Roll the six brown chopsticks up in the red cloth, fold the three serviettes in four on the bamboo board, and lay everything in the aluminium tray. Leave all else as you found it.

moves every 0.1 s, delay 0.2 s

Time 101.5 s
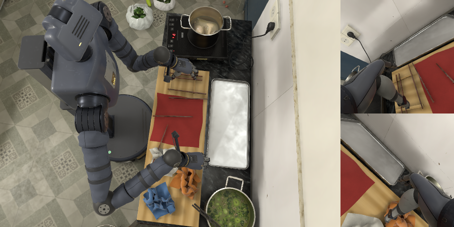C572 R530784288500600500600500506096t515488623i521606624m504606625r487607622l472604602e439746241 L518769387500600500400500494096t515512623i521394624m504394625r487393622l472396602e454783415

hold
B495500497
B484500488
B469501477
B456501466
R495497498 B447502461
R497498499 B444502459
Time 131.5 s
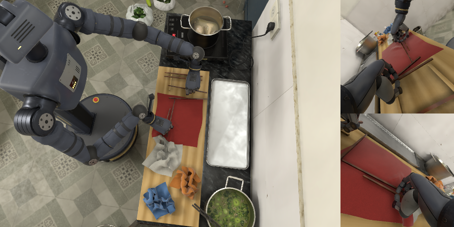C572 R496812334508600497594491468000t517536606i519553608m507544564r490541558l478541552e408782292 L527804385499600492514508599000t518463606i519447608m507456564r490458558l478459552e463751442

R504497515500497500500
R503497512
R503498508
R502499504
hold
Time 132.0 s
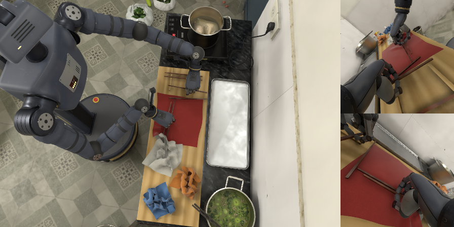C572 R499810343508600498596491472000t517536606i519553608m507544564r490541558l478541552e412782297 L527804385499600492514508599000t518463606i519447608m507456564r490458558l478459552e463751442

R499500500500499500500
hold
R500500500
hold
hold
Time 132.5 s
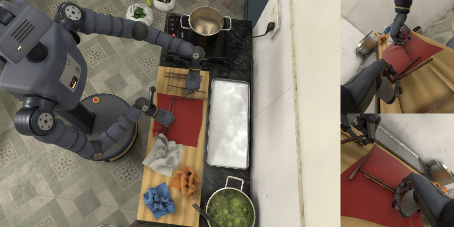C572 R499810344508600498596491473000t517536606i519553608m507544564r490541558l478541552e413781298 L527804385499600492514508599000t518463606i519447608m507456564r490458558l478459552e463751442

R501500501
R502501503500499500500
R502502504
R503502505500498500500
R503502505
R502502505500498500500
R502502504
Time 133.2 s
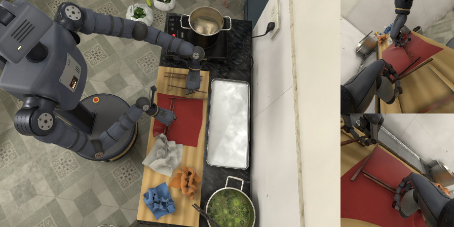C572 R500811345508600498596492474000t517536606i519553608m507544564r490541558l478541552e414781299 L527804385499600492514508599000t518463606i519447608m507456564r490458558l478459552e463751442

hold
hold
hold
hold
Rt500502499i500498499
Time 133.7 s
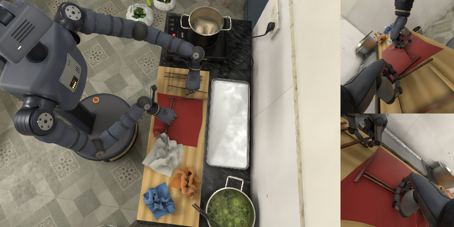C572 R501811347508600498597492476000t517536606i519553608m507544564r490541558l478541552e415781300 L527804385499600492514508599000t518463606i519447608m507456564r490458558l478459552e463751442

Rt501500500i500499500
Rt500498500i500502500
Rt500497500i500503500
Rt500496501i500504499
Rt500495501i499507500m500499502r500500502l500500501
Rt500499500i499506500m500499506r501498503l501498503
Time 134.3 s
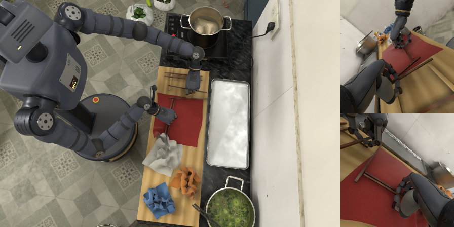C572 R501811347508600498597492476001t518534606i519554608m507544564r490541558l478541552e414781300 L527804385499600492514508599000t518463606i519447608m507456564r490458558l478459552e463751442

Rm500499507r500499506l500499503
Rm500500506l501497503
Ri500501500m500500504l501498503
Rr500500502l501499503
Rr500500502 Lt500497499i501504498r500499499
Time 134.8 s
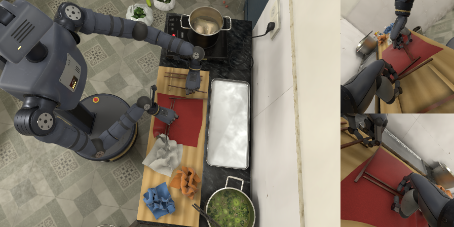C572 R501811347508600498597492476006t517531606i518562608m507543571r490540563l478540556e414781300 L527804385499600492514508599000t518463606i519447608m507456564r490458558l478459552e463751442

hold
R500496500t500492500i499508500m500501501r500500501l500501501
R500487500t499484503i498517501
R500479499500498500500t498486502l500500501
R499476495500495500500t498490502
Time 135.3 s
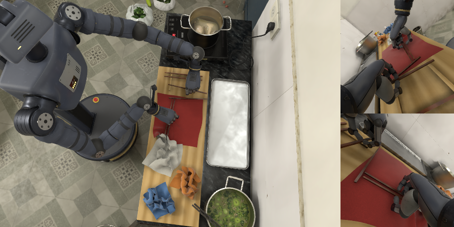C572 R501810347508600498597492476013t517527606i518567608m507544574r490540566l479539559e415781300 L527804385499600492514508599000t518463606i519447608m507456564r490458557l478459552e463751442

R499479489500492500500t499496500i499503500e505494482
R499487483500488501500
R499494480500485501500
R499496480500484501500
R498495480499485501500
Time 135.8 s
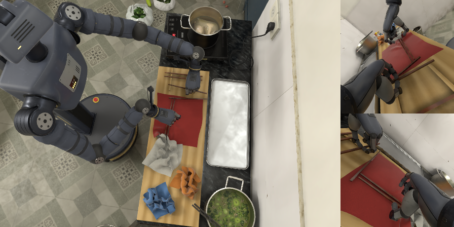C572 R501800342508600499599492491032t516514608i516579609m507544574r490540566l479539560e416779293 L527804385499600492514508599000t518463606i519447608m507456564r490458557l478459552e463751442

R498496479499485502500
R499496479500484502500
R499496479500484501500
R498496480500484501500
R498495480500484501500
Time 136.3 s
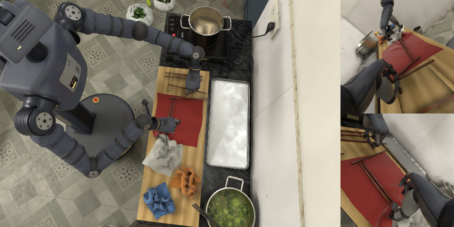C572 R500798331506600499598495521032t516514608i516579609m507544574r490540566l479539560e414773277 L527804385499600492514508599000t518463606i519447608m507456564r490458557l478459552e463751442

R498495479500485501500
R498496479500485502500
R499496480500484502500
R499496480500484501500
R498496479500484501500
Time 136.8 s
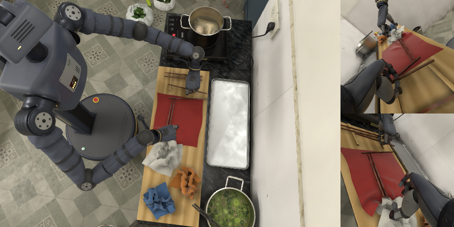C572 R499796320503600500588497548032t516514608i516579609m507544574r490540566l479539560e413766263 L527804385499600492514508599000t518463606i519447608m507456564r490458557l478459552e463751442

R498496479500485501500
R499496480500485501500
R499496480500484502500
R498496482500486502500
R499497486500489501500
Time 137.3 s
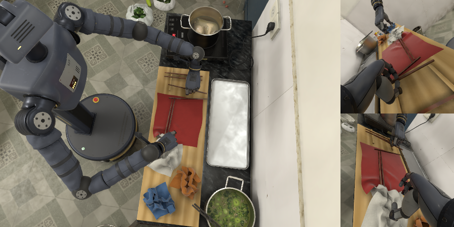C572 R498794309502600500570499572032t516514608i516579609m507544574r490540566l479539560e412758255 L527804385499600492514508599000t518463606i519447608m507456564r490458557l478459552e463751442

R499499491499493500500
R500499496
hold
hold
hold
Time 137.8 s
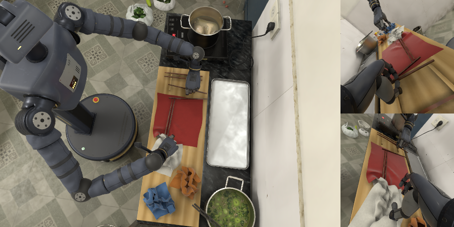C572 R498793303500600500559500581032t516514608i516579609m507544574r490540566l479539560e413754253 L527804385499600492514508599000t518463606i519447608m507456564r490458557l478459552e463751442

Rt500498503i499503505
Rt503492511i499511513
Rt502483515i499520515
Rt499479511i501518509
Rt498483504i501513501
Ri501506499
Rt499495499
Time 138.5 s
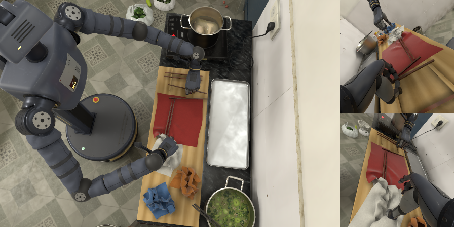C572 R498793303500600500559500581059t517498623i514600625m507544574r490540566l479539560e413754253 L527804385499600492514508599000t518463606i519447608m507456564r490458557l478459552e463751442

hold
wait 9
Lt501496499
hold
hold
hold
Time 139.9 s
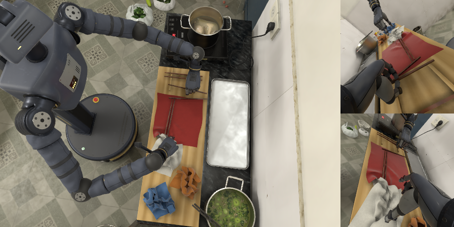C572 R498793303500600500559500581073t515487623i515606623m507544574r490540566l479539560e413754253 L527804385499600492514508599000t518463606i519447608m507456564r490458557l478459552e463751442

Rt500508502i500492502 L498500499500497500500
Rt500517502i500482502 L497500496500494500500
L495500494500490500500e492506513
Rt500511500i500488500 L493499492500487500500
Rt500508499i500489500 L492500491500486500500
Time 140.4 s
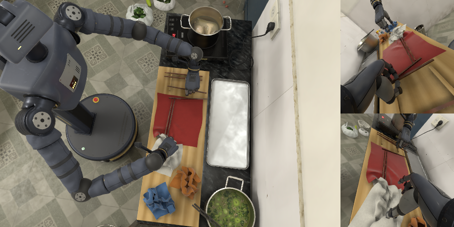C572 R498793303500600500559500581055t515499625i515593626m507544574r490540566l479539560e413754253 L526804384499600492508508599000t518463607i519447608m507456564r490458557l478459552e462752444

Rt500510500i500490500 L493500491499486500500
Rt500504500i500495500 L493500491499486500500
Rt500504500i500498500 L492500491500486500500
Rt500502500i500499500 L492500491500486499500
Rt500503500 L493500491500486499500
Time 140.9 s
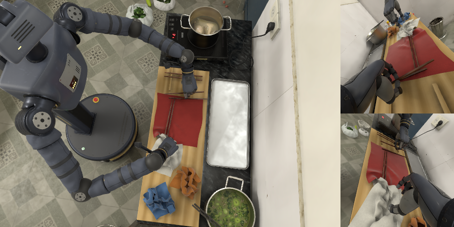C572 R498793303500600500559500581035t515512625i515579626m507544574r490540566l479539560e413755253 L523804379501600492482508598000t518463607i519447608m507456564r490458557l478459552e456757450

Rt500501500i500497500 L493501491500486500500
Rt500505499i500493499m500500498r500500498l500501498 L493500491500486500500
Rt500501500i500501500m499500500r500501500l501500500 L492500491499486500500
Ri500503500r500500501 L493500491499486500500
Rr500500501l500500501 L493501491500486500500
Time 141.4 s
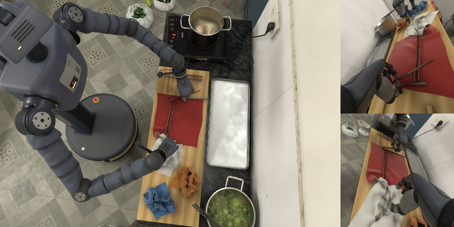C572 R498793303500600500559500581030t515515624i515576625m507544574r490540566l478539559e413755253 L519805375504600493459508591000t518463607i519447608m507456564r490458557l478459552e451760454

L493500490500486500500
R500500500500501500500 L492500491500486500500
R500501500500503500500 L492500491500486500500
R499502500500505500500 L492500491500486500500
R500503501501506500500 L493500491500486500500
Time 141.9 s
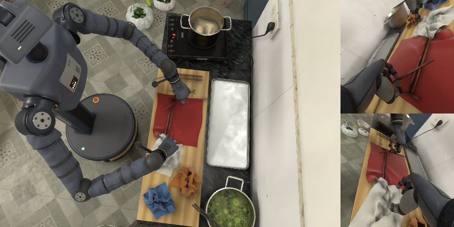C572 R498793303500600500560500580031t515515625i515579625m506544574r490540566l478539560e413755253 L515805369506600493435509575000t518463607i519447608m507456564r490458557l478459552e447765453

R500503501501506500500 L493500490500487500500
R500503500500507500500 L493500491501486500500
R500503500500507500500 L493500491501486500500
R500503500500507500500 L493500491500486500500
R500503501500506500500 L493500491500486500500
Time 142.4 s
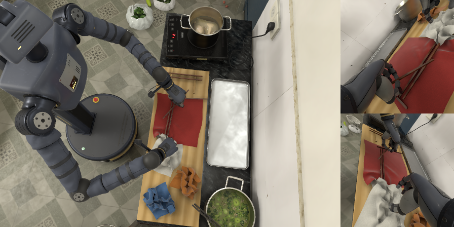C572 R498794304500600500568500573031t515515625i515579625m506544574r490540566l478539560e411756253 L512805365507600495419509558000t518463607i519447608m507456564r490458557l478459552e442771446

R499503501500506500500 L493500491500486500500t501496498e494507483
R500504500500507500500 L493500490500486500500e495506482
R500503500500507500500 L493500490500486500500
R500503501500506500500 L492501491501486500500
R500503501500506500500 L493502491501487500500
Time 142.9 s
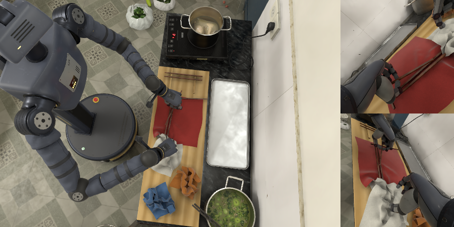C572 R498796304500600501577500563031t515515625i515579625m506544574r490540566l478539560e409757253 L508805359508600497406509532000t518463606i519447608m507456564r490458557l478459552e439776437

R500504500499507500500 L494506492500488500500
R500504500499507500500 L495511493500491500500
R499505500500506500500 L497515495500495500500
R499506500500505500500 L499515497
R500509501500504500500 L500510500
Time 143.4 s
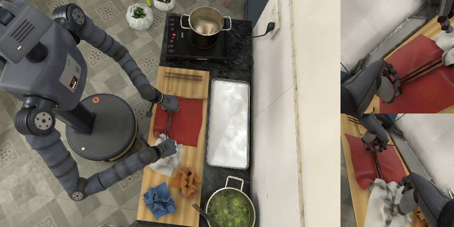C572 R498798304500600500585500553031t515515625i515579625m506544574r490540566l478539560e408759254 L504808355508600499401508511000t518463606i519447608m507456564r490458557l478459552e435780427

R500511501
R500513500500502500500
R500515500
R500514500
R500509500
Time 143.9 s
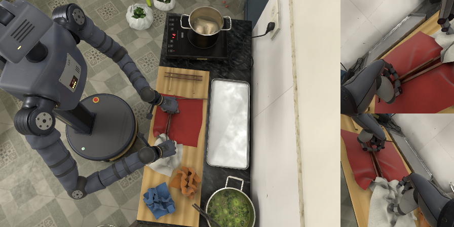C572 R498804304500600500588500548031t515515625i515579625m506544574r490540566l478539560e406761255 L504812355508600499401509511000t518463606i519447608m507456564r490458557l478459552e433780426

R500505500
hold
hold
hold
Rt500506500i500495500 L500501500
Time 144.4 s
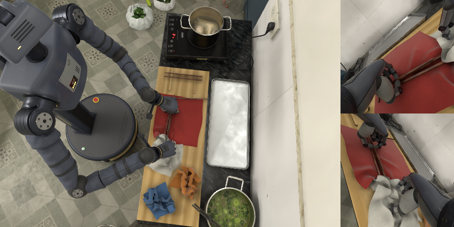C572 R498808304500600500588500548031t515515625i515579625m506544574r490540566l478539560e406762256 L504812355508600499401508511000t518463606i519447608m507456564r490458557l478459552e433780426

hold
Rt500506500i500495500
Rt500505500i500495500
Rt500505500i500495500
Rt500505500i500495500
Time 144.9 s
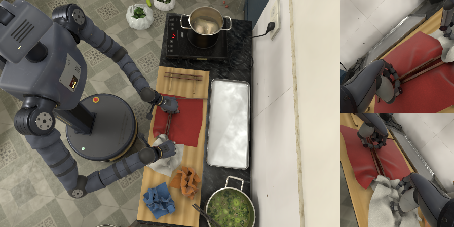C572 R498808304500600500588500548023t515521625i515574625m506544574r490540566l478539560e406762256 L504812355508600499401509511000t518463606i519447608m507456564r490458557l478459552e433780426

Rt500505500i499495500
Rt500505500i499495500 L500501500
Rt500505500i500495500
Rt500505500i500494500
Rt500505500i501494500
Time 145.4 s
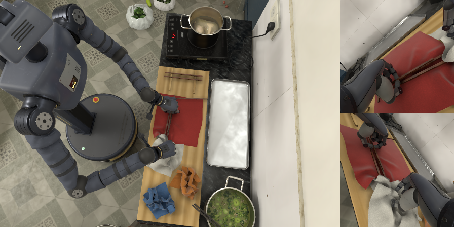C572 R498808304500600500588500548012t515528625i515567626m506544574r490540566l478539560e406762256 L504812355508600499401509511000t518463606i519447608m507456564r490458557l478459552e433780426

Rt500506500i501494500
Rt500506500i501494500
Rt500506500i500494500
Rt500506500i500494500
Rt500506499i501493499
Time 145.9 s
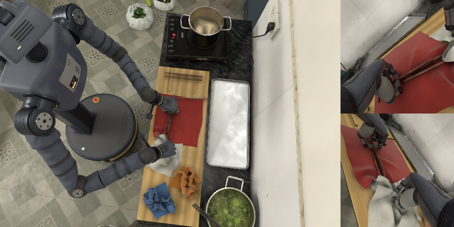C572 R498808304500600500588500548002t515535625i516559626m506544574r490540566l478539560e406762256 L504812355508600499401508511000t518463606i519447608m507456564r490458557l478459552e433780426

Rt500508499i501493499
Rt500508499i501492498
Rt500506499i500496499
Rt500509497i501491497m501500499r500500499l501500499
R500501500t501512496i502488496m501500497r500500497l501500497
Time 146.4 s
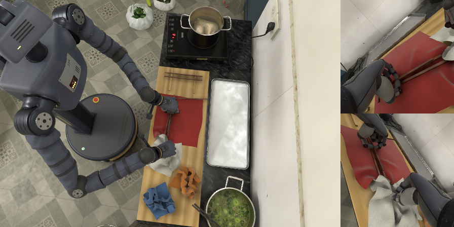C572 R498807304500600500588500548000t515539626i516555626m506544574r490540566l478539560e406762256 L504812355508600499401508511000t518463606i519447608m507456564r490458557l478459552e433780426

hold
Rm500500497r500500497
R500500499m500500497r500500497l500500498
R500499497m500500497l500500498 L500501500
R501497495m500500497r500500497l500501498
R501495492m500500497r500501497l501501498
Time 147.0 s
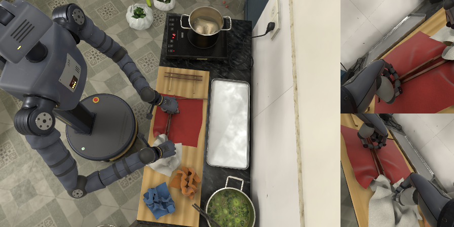C572 R498807304500600500588500548000t515539626i516554626m507544570r490540562l479539556e406762256 L504812355508600499401508511000t518463606i519447608m507456564r490458557l478459552e433780426

R501494489m500500497l500501498
R502495488m500500497l500501498
R502497487r500501499
R501498488
R501498488r500501499
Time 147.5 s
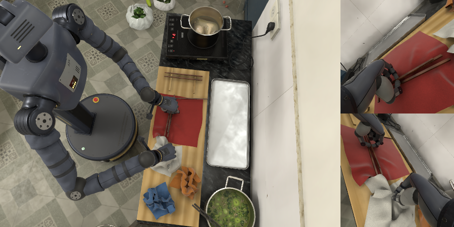C572 R498805299500600500588500548000t515539626i516554626m507544565r490541559l479541553e405760254 L504812355508600499401508511000t518463606i519447608m507456564r490458557l478459552e433780426

R501499487e498493493
R501500486
R501500486
R501500488
R501500490
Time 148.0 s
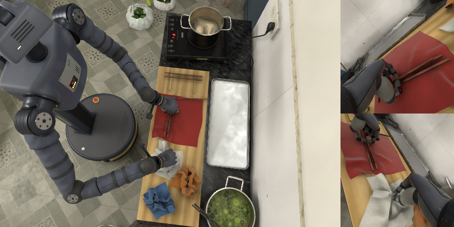C572 R499805292500600500588500548000t515539626i516554626m507544564r490542558l478541552e404757251 L504812355508600499401508511000t518463606i519447608m507456564r490458557l478459552e433780426

R500500493
R500500497
hold
hold
hold
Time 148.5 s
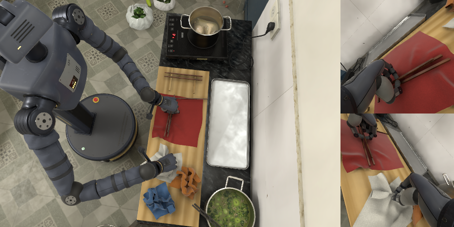C572 R499805287500600500588500548000t515539626i516554626m507544564r490542558l478541552e403756249 L504812355508600499401508511000t518463606i519447608m507456564r490458557l478459552e433780426

R500503500t501509497i502491497 L500499499
R500505500t500498499i500502500m500500504r500499502l501499502 L499498497
Rt500484499i499516500m500500506r500499506l500499503 L499498494
Rt500478499i499522499m500500506r500499505l500498506 L498498492
Rt500480499i499520499m500500506l500499505 L498499490501501500500
Rt500490499i499510499m500499504r500500502l500499504 L498500490
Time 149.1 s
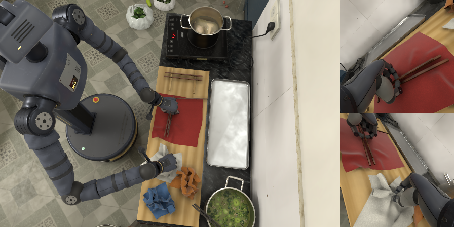C572 R499806287500600500588500548000t515536625i516558626m507544568r490541560l479540554e403756250 L504811354508600499401508511000t518463606i519447608m507456564r490458557l478459552e433780425

Rr500500502 L498500492500501499500
Rt500499500 L499500495
Rr500500502 L499500497
hold
hold
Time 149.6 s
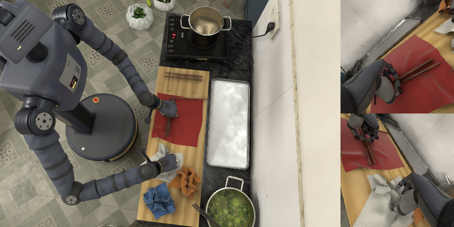C572 R499806287500600500588500548028t515517624i515577625m507543574r490541565l478539559e403756250 L503811349509600499401509512000t518463606i519447608m507456564r490458557l478459552e434780422

hold
Lt501498499i500502499
Lt499500500i500501500
Lt500502500i500499500
Lt500503500i500497500
Lt501504500i500496500
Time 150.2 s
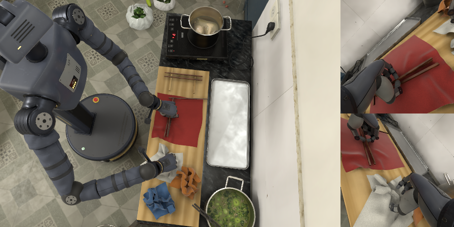C572 R499806287500600500588500548028t515516624i515577625m507543574r490541566l478539560e403756250 L503811349509600499401509512000t518464606i519446608m507456564r490458557l478459552e434780421

Lt500506500i499491499m500500503r500500502l500500502
Lt500503500i499493499m500501506
Lt499501500m500500506r500502506l500502505
Lm500500506l500501503
Lm500500504r500500504l500500503
